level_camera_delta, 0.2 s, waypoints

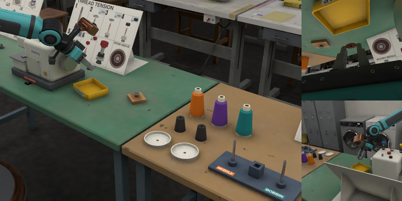R -252 699 1598, 55 77 34, -52 0 85, 25. Camera 819, 0 47 88, 100 0 0

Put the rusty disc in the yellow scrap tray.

R500549497500506499475
